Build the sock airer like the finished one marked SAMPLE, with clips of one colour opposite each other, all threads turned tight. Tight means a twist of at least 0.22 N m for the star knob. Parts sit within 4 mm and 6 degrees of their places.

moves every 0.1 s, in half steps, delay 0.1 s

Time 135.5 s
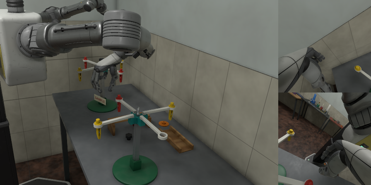C522 R470598498499600500405499467025t515530634i526571635m507572636r489543571e491528429 L458567664500600500420500439104t509510633i525388635m507387635r489387631e359550673

R542518617501492498500e567542620
R551518612503492499500e552538619
R560518608503492499500e540530614
R564520599502492496500
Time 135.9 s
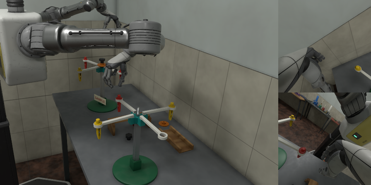C522 R480602523498600499408498462025t515530634i526571635m507572636r489543571e506536455 L458567664500600500420500439104t509510633i525388635m507387635r489387631e358550673

R566520590502494496500
R560538575502494496500
R552568560502494496500
R540596543
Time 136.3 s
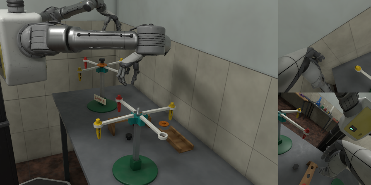C522 R494607543499600499410498457025t515530634i526571635m507572636r489543571e511542476 L458567664500600500420500439104t509510633i525388635m507387635r489387631e358550674

R527612528
R515616516502498496500
R506614507
R502596501
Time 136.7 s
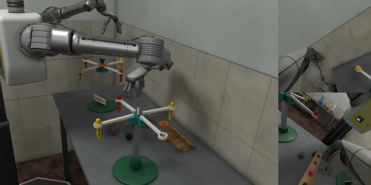C522 R500630550499600499411499455025t515530634i526571635m507572636r489543571e512555486 L458567664500600500420500439104t509510633i525388635m507387635r489387631e358550673

R501568498
R499540497
R499516497
R498504499
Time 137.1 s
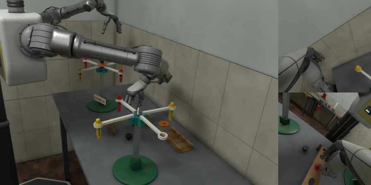C522 R501646550500600499411500455025t515530634i526571635m507572636r489543571e510564489 L458567664500600500420500439104t509510633i525388635m507387635r489387631e358550674

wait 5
R499498497
hold
R499498497
hold
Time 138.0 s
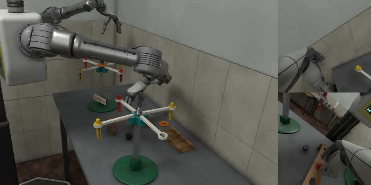C522 R501647550500600500411500455025t515530634i526571635m507572636r489543571e510564489 L458567664500600500420500439104t509510633i525388635m507387635r489387631e358550673

hold
R499516497e498508510
R501532498t500503500m500498500e496516518
R500528500t501506500i500496500m500494500
R498512499t501506500
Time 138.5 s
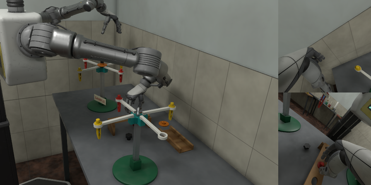C522 R501651550500600500411500455023t515531635i526571635m507570636r489543571e510565490 L458567664500600500420500439104t509510633i525388635m507387635r489387631e358550673

Rt501505500i500496501m500494500
Rt501505500i500496500m500494500
Rt501505500i499495500m500494500
R498500499t501505500i499494500m500494500
